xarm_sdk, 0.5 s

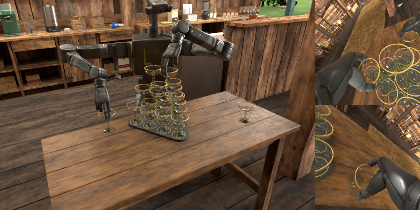R 467 -297 846, 0 1 -100, 98 18 0, 96, tips 15 -13 123, 23 103 125, 6 106 126, -10 40 66, -21 39 60. L 483 38 1072, 2 0 -100, -84 55 -2, 79, tips 15 -1 124, 24 -95 125, 6 -95 125, -11 -43 56, -22 -42 51. Base. Camera 1598 -119 1423, -90 8 -43, 9 100 -2
right.set_servo_cartesian([466.7, -297.3, 845.7, -180.0, -0.3, 100.3])
right.set_gripper_position(850)
right.move_thumb(15.3, -12.8, 122.8)
right.move_index(23.3, 102.6, 125.3)
right.move_middle(6.2, 106.5, 125.5)
right.move_ring(-9.8, 39.9, 66.2)
right.move_little(-21.2, 38.9, 59.5)
left.set_servo_cartesian([482.5, 37.6, 1071.6, -179.0, 0.9, -123.2])
left.set_gripper_position(698)
left.move_thumb(15.2, -1.0, 124.0)
left.move_index(24.5, -94.8, 124.8)
left.move_middle(6.3, -94.9, 125.3)
left.move_ring(-10.5, -43.3, 55.7)
left.move_little(-21.9, -41.6, 50.9)
base.move(0.0, 0.0, 0.0)

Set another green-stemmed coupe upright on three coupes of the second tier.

right.set_servo_cartesian([467.3, -297.0, 843.0, -180.0, -0.3, 100.3])
right.set_gripper_position(808)
right.move_thumb(15.3, -0.8, 124.8)
right.move_index(23.3, 103.9, 125.2)
right.move_middle(6.2, 99.5, 125.5)
right.move_ring(-9.9, 39.9, 65.6)
right.move_little(-20.9, 38.8, 59.6)
left.set_servo_cartesian([483.1, 38.2, 1068.0, -179.1, 0.9, -123.6])
left.set_gripper_position(571)
left.move_thumb(16.3, -12.1, 125.0)
left.move_index(23.5, -86.8, 125.8)
left.move_middle(6.3, -89.9, 125.3)
left.move_ring(-10.8, -43.7, 55.4)
left.move_little(-21.1, -40.7, 51.8)
base.move(0.0, 0.1, 0.0)
